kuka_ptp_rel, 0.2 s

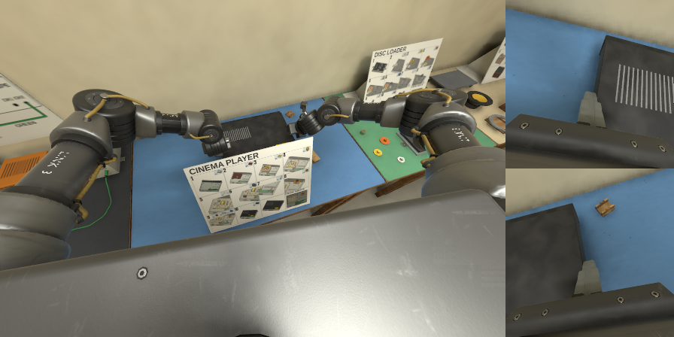R joints 71 42 -102 90 -34 -35 -63, 637 -292 63, 57 5 -82, 10 -99 1, 0. L joints 79 4 -117 84 -59 -43 -5, 599 72 62, 57 7 -82, 11 -99 -1, 0. Torso joints 874. Base. Camera 114 -11 701, 47 -8 -88, -17 -99 0

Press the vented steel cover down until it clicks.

R: PTP_REL {A1 -0.02, A2 0.05, A3 -0.01, A4 0.10, A5 0.07, A6 -0.08, A7 -0.02}
L: PTP_REL {A1 -0.06, A2 0.01, A3 -0.01, A4 0.03, A5 0.02, A6 -0.12, A7 0.01}
